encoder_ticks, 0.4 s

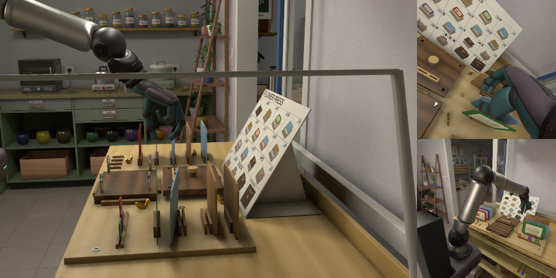R joints 32 25 14 85 11 36 -28, 615 -161 206, 0 0 -100, 100 -1 0, 23, tips 15 27 125, 23 65 125, 6 66 125, -10 40 66, -21 39 60. Torso joints 698. Base. Camera 615 -1172 427, 10 97 -23, 99 -11 -1
2415,2332,2211,3018,2171,2458,1735,23,15,27,125,23,65,125,6,66,125,-10,40,66,-21,39,60,698,0,0,2048

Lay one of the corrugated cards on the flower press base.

2413,2514,2193,2797,2153,2505,1714,21,15,29,124,23,65,125,6,65,125,-10,40,66,-21,39,60,698,0,0,2048
